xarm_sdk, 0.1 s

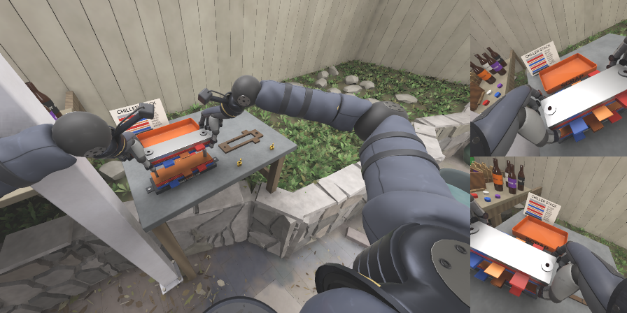R 583 -150 112, -4 31 -95, 99 16 1, 35, tips 15 12 124, 15 80 125, 6 45 63, -10 43 56, -22 42 51. L 553 36 115, 5 -27 -96, -99 -15 -1, 35, tips 15 -12 124, 15 -80 125, 6 -45 62, -10 -42 56, -22 -41 51. Base. Camera 126 -35 465, 66 -32 -69, -43 -90 0
right.set_servo_cartesian([582.9, -150.0, 112.4, 179.2, -18.4, 99.4])
right.set_gripper_position(308)
right.move_thumb(15.3, 12.4, 124.4)
right.move_index(15.3, 79.6, 125.4)
right.move_middle(6.3, 44.8, 62.7)
right.move_ring(-9.9, 43.1, 55.7)
right.move_little(-21.8, 41.6, 50.5)
left.set_servo_cartesian([552.9, 36.0, 115.4, -179.6, -15.8, -81.2])
left.set_gripper_position(311)
left.move_thumb(14.6, -12.3, 124.3)
left.move_index(14.8, -79.5, 125.4)
left.move_middle(6.2, -45.3, 62.4)
left.move_ring(-10.0, -42.4, 56.0)
left.move_little(-21.7, -41.4, 51.1)
base.move(0.0, 0.0, 0.0)

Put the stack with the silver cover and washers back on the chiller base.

right.set_servo_cartesian([583.6, -159.9, 111.4, 179.1, -20.2, 99.4])
right.set_gripper_position(175)
right.move_thumb(16.3, 32.2, 121.5)
right.move_index(17.2, 59.7, 122.3)
right.move_middle(6.3, 44.8, 62.6)
right.move_ring(-10.0, 43.3, 55.6)
right.move_little(-21.3, 41.1, 50.9)
left.set_servo_cartesian([553.6, 26.1, 120.1, -179.6, -13.9, -81.3])
left.set_gripper_position(177)
left.move_thumb(15.9, -32.7, 121.2)
left.move_index(16.9, -59.5, 122.2)
left.move_middle(6.3, -44.5, 63.2)
left.move_ring(-10.4, -41.9, 56.5)
left.move_little(-21.2, -41.0, 51.5)
base.move(-0.1, 0.0, 0.0)
